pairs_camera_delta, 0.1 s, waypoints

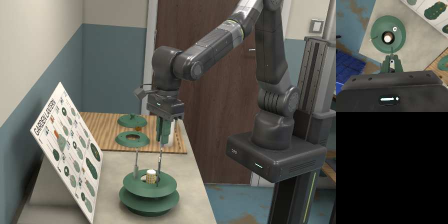R -16 75 1162, -9 94 34, -64 -31 70, 11. Base. Camera 1478, 9 -94 -34

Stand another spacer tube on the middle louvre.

position x=-4 y=+45 z=+16 grip=-5 | base forward=+0 left=+0 turn_left=+0.0
